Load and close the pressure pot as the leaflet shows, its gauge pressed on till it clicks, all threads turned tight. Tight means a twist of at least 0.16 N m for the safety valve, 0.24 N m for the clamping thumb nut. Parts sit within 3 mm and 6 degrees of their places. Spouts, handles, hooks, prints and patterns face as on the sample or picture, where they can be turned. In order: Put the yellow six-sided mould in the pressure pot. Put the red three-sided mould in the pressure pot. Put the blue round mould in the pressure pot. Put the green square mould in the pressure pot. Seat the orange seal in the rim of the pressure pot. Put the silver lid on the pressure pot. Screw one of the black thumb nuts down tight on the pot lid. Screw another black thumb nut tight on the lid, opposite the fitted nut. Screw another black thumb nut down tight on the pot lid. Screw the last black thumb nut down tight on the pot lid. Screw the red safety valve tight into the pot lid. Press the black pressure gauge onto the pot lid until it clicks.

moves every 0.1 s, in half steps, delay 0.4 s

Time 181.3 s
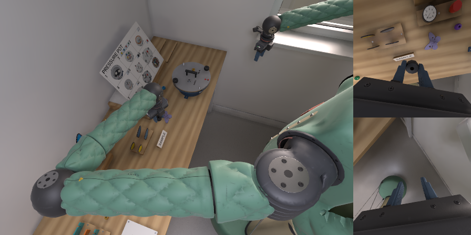C560 R614731484500600500571500571045e731630461 L475736390500600499565500576030e423641285

L591498590503456500500e543532628
L594498593501458501500e549530628
L594496593501460501500e556532623
L589498589501462499500e560532613
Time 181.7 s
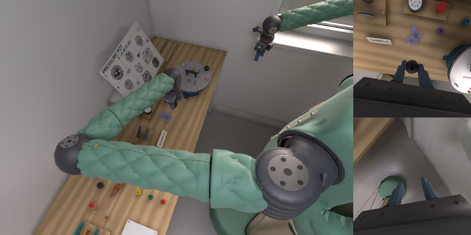C560 R614732484500600500571501571045e731630461 L494736410500600499533501594030e428647312

L578500578501468499500e557524599
L562502562501476499500
L540512539501486501500
L520520517
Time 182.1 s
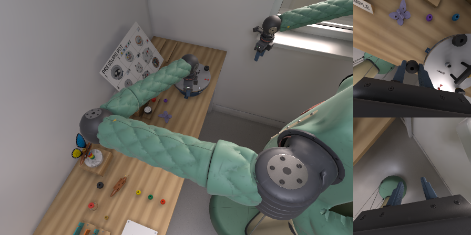C560 R614732484500600500571501571045e731630461 L514736431500600499503501600030e439653337

L507520504
L501512499501500499500
hold
hold
